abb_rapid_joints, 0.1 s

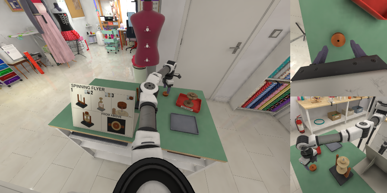R joints -16 92 97 40 84 87 -135, 938 -42 64, -1 0 -100, -93 -38 1, 72. Torso joints 656. Camera 251 16 612, 71 14 -69, 19 -98 0
MoveAbsJ [-16.3,91.5,96.5,39.7,83.7,87.4,-135.4], vmax, fine, tool0;
g_MoveTo 71.9;
Set_torso [656.4];

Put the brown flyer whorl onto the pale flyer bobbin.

MoveAbsJ [-16.0,90.5,96.9,39.2,84.0,86.5,-135.2], vmax, fine, tool0;
